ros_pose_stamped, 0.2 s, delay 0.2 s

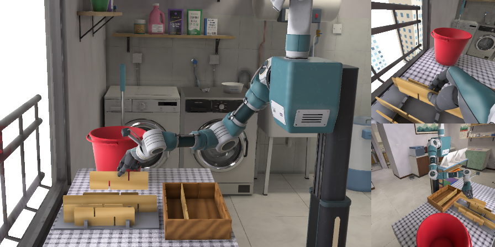R 609 -264 914, 53 -2 -84, 5 -100 5, 0, tips 17 43 122, 22 57 124, 5 56 123, -10 38 59, -21 37 55. Base. Camera 567 1438 1502, -11 -97 -23, -99 11 2
pose: {position: {x: 0.6091, y: -0.2636, z: 0.9136}, orientation: {x: 0.960, y: 0.030, z: 0.278, w: 0.019}}
gripper: {position: 0.0000}
thumb: {thumb_x: 0.0166, thumb_y: 0.0426, thumb_z: 0.1222}
index: {index_x: 0.0218, index_y: 0.0568, index_z: 0.1241}
middle: {middle_x: 0.0049, middle_y: 0.0557, middle_z: 0.1228}
ring: {ring_x: -0.0101, ring_y: 0.0377, ring_z: 0.0586}
little: {little_x: -0.0211, little_y: 0.0375, little_z: 0.0548}
base: {forward: 0.0000, left: 0.0000, turn_left: 0.000}

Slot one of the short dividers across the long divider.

pose: {position: {x: 0.5118, y: -0.2980, z: 0.9155}, orientation: {x: 0.960, y: 0.031, z: 0.277, w: 0.022}}
thumb: {thumb_x: 0.0175, thumb_y: 0.0591, thumb_z: 0.1146}
index: {index_x: 0.0210, index_y: 0.0484, index_z: 0.1209}
middle: {middle_x: 0.0049, middle_y: 0.0492, middle_z: 0.1198}
ring: {ring_x: -0.0103, ring_y: 0.0376, ring_z: 0.0588}
little: {little_x: -0.0204, little_y: 0.0376, little_z: 0.0546}
base: {forward: -0.0002, left: 0.0000, turn_left: 0.000}
